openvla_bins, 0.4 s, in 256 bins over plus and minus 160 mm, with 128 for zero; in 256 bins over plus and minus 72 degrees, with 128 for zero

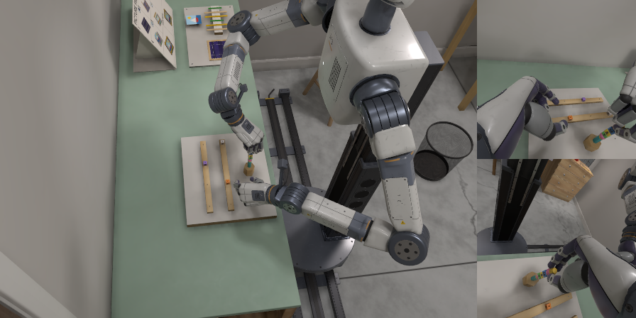R 44 -42 1472, -3 55 83, 87 43 -25, 8, tips 15 33 125, 24 55 126, 7 57 125, -10 40 66, -21 39 60. L 22 72 1391, -19 -23 95, 97 -17 16, 20, tips 15 -22 124, 15 -71 126, 6 -43 74, -10 -41 66, -21 -39 59. Base. Camera 1388, 3 -55 -83

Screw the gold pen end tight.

128 128 128 125 169 190 0 130 141 123 127 124 126 127 121 125 128 128 125 129 128 125 128 128 128 128 128 128 53 128 128 128 128 128 128 128 128 128 128 128 128 128 128 128 128 128 128
